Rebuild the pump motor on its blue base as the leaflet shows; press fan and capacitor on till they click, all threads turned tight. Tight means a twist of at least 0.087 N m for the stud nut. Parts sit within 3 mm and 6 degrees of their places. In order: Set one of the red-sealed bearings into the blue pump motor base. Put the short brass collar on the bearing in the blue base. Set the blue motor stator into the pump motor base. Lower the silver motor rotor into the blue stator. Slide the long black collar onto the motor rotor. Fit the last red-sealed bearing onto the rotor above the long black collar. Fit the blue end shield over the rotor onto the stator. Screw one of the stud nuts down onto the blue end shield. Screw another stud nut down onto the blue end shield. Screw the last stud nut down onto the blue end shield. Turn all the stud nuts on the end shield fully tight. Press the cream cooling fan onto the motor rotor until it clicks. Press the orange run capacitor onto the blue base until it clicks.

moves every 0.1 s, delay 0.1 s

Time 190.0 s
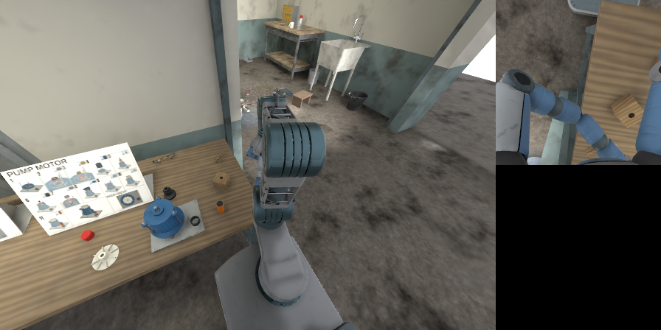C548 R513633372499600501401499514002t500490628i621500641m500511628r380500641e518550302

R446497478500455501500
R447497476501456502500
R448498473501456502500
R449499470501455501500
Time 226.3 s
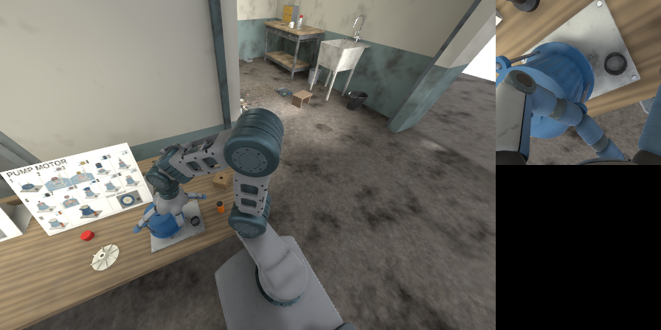C548 R429650322477597502552513415000t500492626i625500636m500509626r375500636e503548306

R499501500487557501500
R499501501487556501500
R498501502487556501500
R499501502487556501500
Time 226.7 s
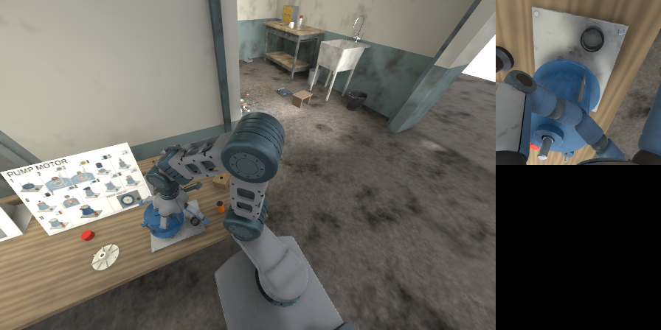C548 R429650321477597502473495404000t500492626i625500636m500509626r375500636e503549303

R499501502487556501500
R499501503487557501500
R500501503487557501500
R500501503487556501500
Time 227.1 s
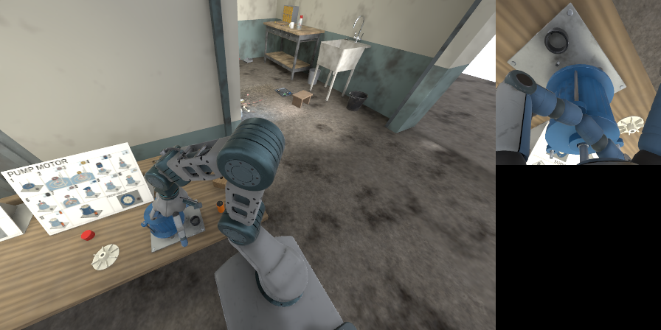C548 R429650321477597502412480456000t500492626i625500636m500509626r375500636e502549299

R501502503487556501500
R501502503486556501500
R501502502486557501500
R501502502487557501500
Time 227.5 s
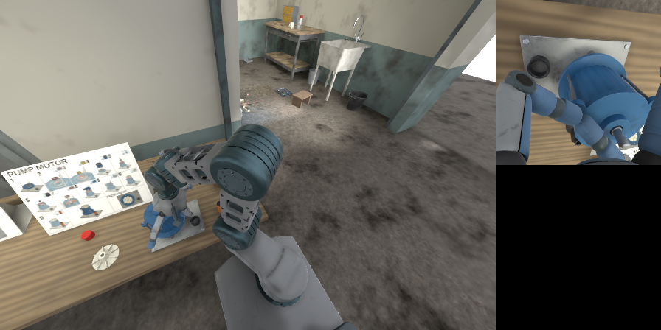C548 R428649321477597502410478537000t500492627i625500636m500509626r375500636e500549295

R501502502487556501500
R501502501487556501500
R500502501487556501500
R500502501487556501500
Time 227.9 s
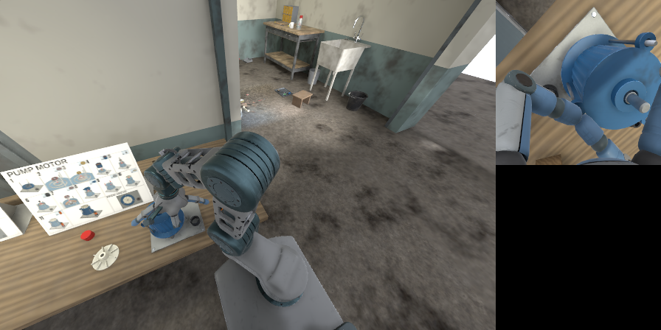C548 R429649321478597502467490594000t500492626i625500636m500509626r375500636e497549290

R499502502487556502500
R499502502487556502500
R499501502487557501500
R499501503487557501500
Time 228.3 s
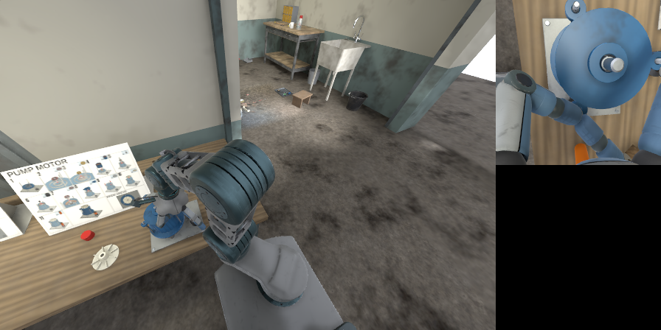C548 R429650321477597502546509589000t500492627i625500636m500508625r375500636e494549286

R499502503488556501500
R500502503488556501500
R500502503487557501500e488499490
R500502503487557501500e482499486
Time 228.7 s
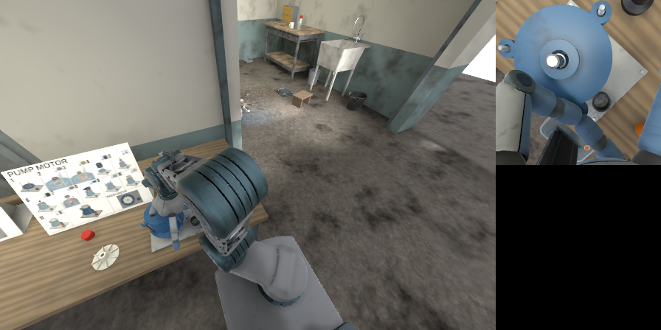C548 R429649321477597502594521525000t500491627i625500636m500508625r375500636e491549281

R501502503488553501500t500505496e480499484
R501503502492534501500
R502503502
hold
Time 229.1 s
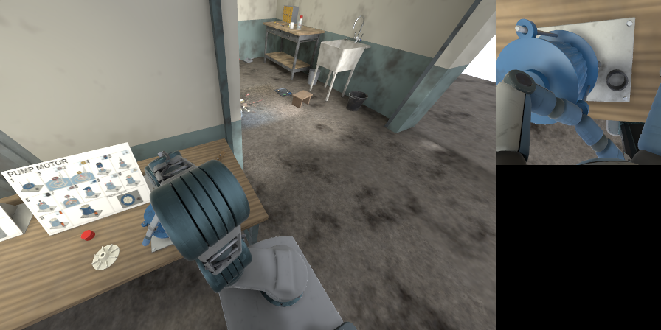C548 R429649322477597502587521455000t500491626i625500636m500508625r375500636e485548276

R502503502500500499500
hold
hold
Rt500503498m500495495
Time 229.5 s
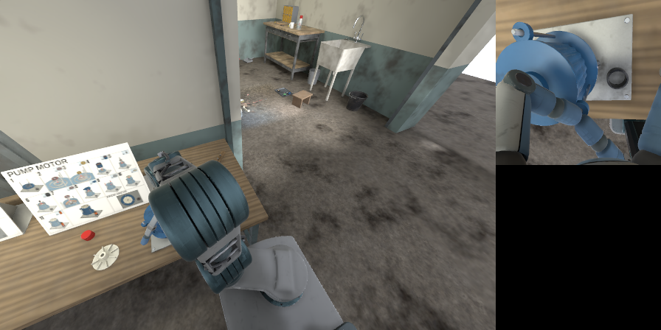C548 R428649321478597502586521454000t500491626i625500636m500508625r375500636e485548275

Rt500500501i500500499m500499500
Rt500498500i499500500m500502500
Rt500495500i501500499m500505500
Rt500495500m500505500
hold
Ri502500499m500502501r500500501
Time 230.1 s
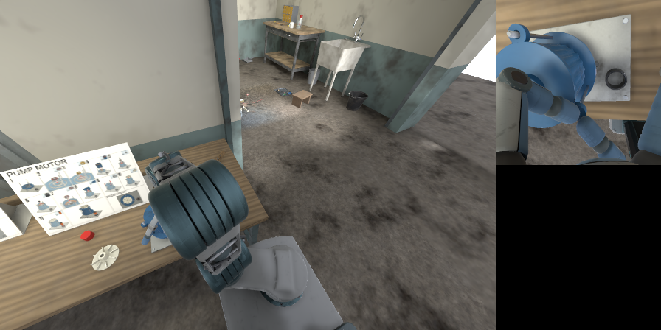C548 R429650322478597502586521454006t500487626i623500638m500512625r375500636e485548275

Rt500499501m500502501
R500496501t500499501i500500501m500502502r501500501
R500489500r501500501e499500491
R500482500500500499500r501500501e499500489
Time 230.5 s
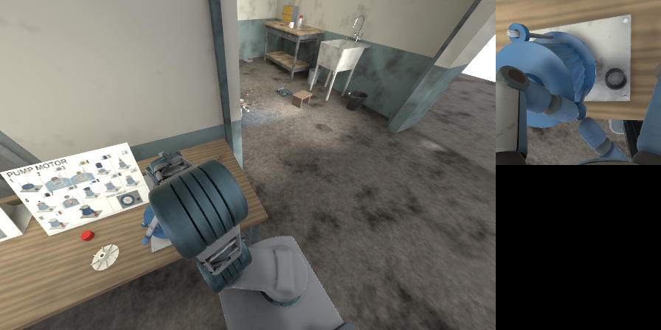C548 R429650322478597502586521454010t500485627i625500637m500514626r375500637e485548275

R500478499500500496500e500500492
R500475501499500492500e498500498
R500470501499500488500
R500469500499500487500
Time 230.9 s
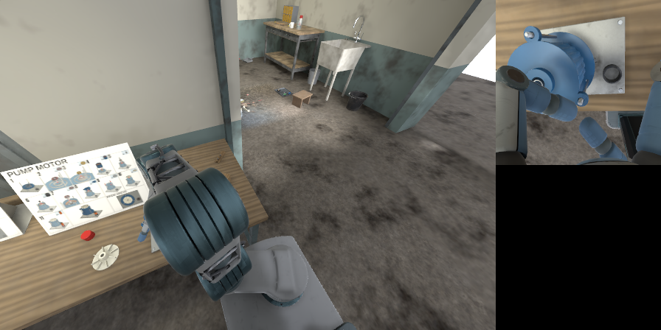C548 R429641322483599502587516454011t500485627i625500638m500515627r376500638e485548272

R499473500499500488500
R499482500499500492500
R500492499499500496500
hold
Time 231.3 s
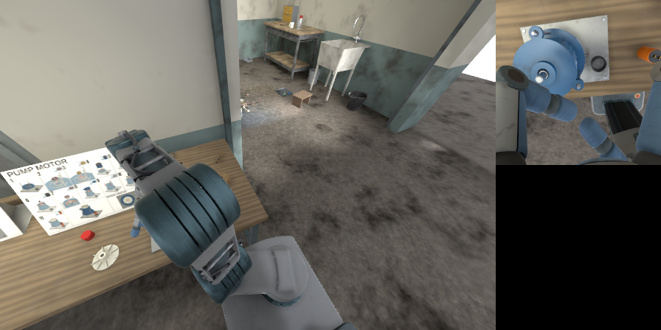C548 R429630322499600501588501453011t500485627i625500638m500515627r376500638e482549274

hold
hold
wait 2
Rt500486510i504500496m500496501r496500496
Rm500506505
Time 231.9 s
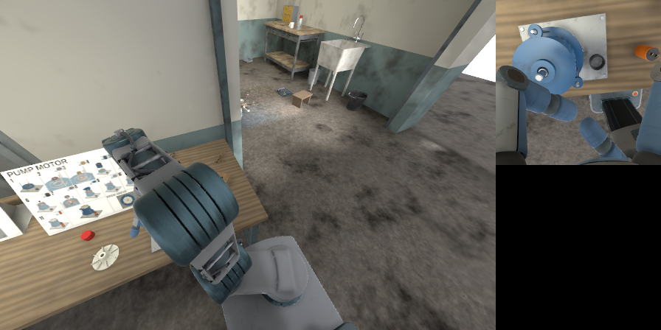C548 R430629321500600500589500454011t500485627i625500638m500515627r376500638e482549274

Rt500485510m500508506
Rt500484508i503500497m500508506r498500497
Rt500483507m500509506r498500498
Rt500482506m500509505
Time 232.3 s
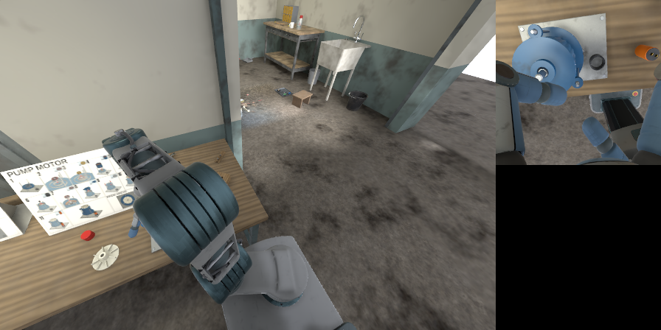C548 R430629321500600500589500454035t500467640i628500634m500521633r372500634e482549274

Rt500481504m500509505
Rt500481503m500509505
Rt500483502m500510504
Rt500487502m500510504
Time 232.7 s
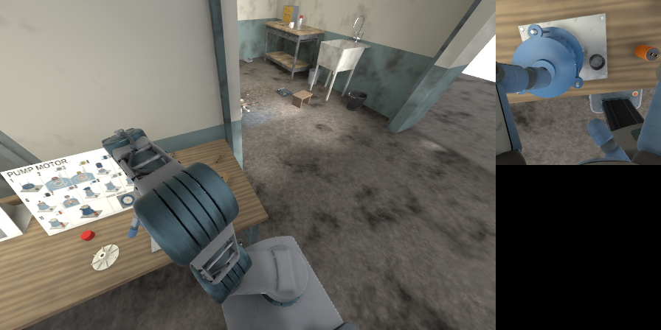C548 R430629321500600500589500454068t500443646i629500633m500530639r371500633e482549274

Rt500489502m500510504
Rt500491502m500510503
Rt500491502m500510503
R503499503500489500500t500492501m500511502
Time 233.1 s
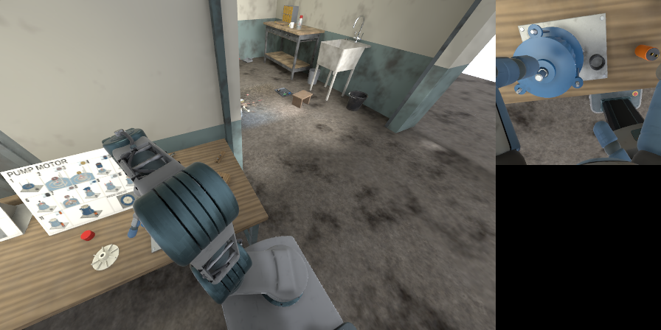C548 R430629321500600500589500454096t500427649i629500633m500542644r371500633e482549274

R510497509500469500500t500491501m500511502
R515495514500453500500t500491500m500511501
R517494515500448500500t500492500m500511501
R516495515500448500500t500492500m500511501
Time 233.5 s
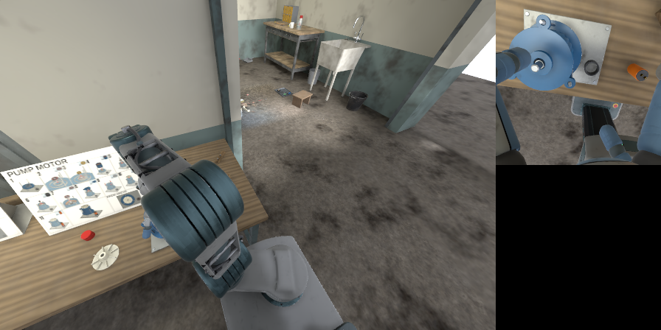C548 R433628325500600500600500490120t500416650i629500633m500555646r371500633e484548275

R516495515500448500500t500492500m500509501
R517496516500447499500t500492499m500507501
R517497516500447499500t500492498m500505501
R517498515500448500500t500491498m500505501
